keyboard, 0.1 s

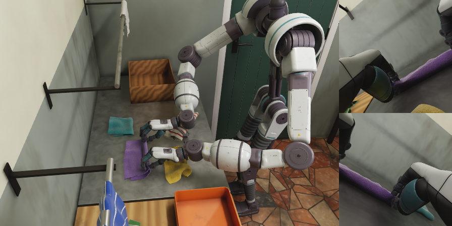R -137 1073 1186, -63 77 -6, -77 -63 -8, 2, tips 21 49 151, 30 71 154, 6 71 154. L -116 1073 987, -61 79 -7, 78 62 8, 2, tips 22 -48 152, 30 -69 155, 6 -71 154. Base. Camera 1913, 0 60 80, 100 1 0

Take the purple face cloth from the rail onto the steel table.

R> x2 L> d1 f1 x2
